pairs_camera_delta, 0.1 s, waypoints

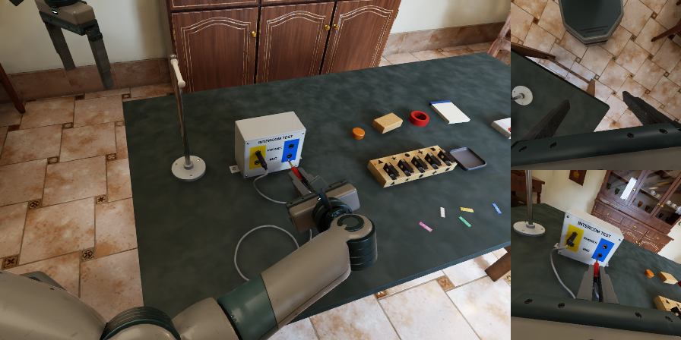R 97 14 736, -22 -39 89, 92 -38 6, 11. L -413 -239 784, -6 69 72, -86 -41 32, 128. Camera 583, 5 -69 -72

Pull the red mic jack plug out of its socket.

R: position x=+6 y=-3 z=+4 rotation rx=+0.7 ry=+1.3 rz=-0.6 grip=-11 | L: position x=+0 y=+0 z=-1 rotation rx=+0.0 ry=+0.1 rz=+0.0
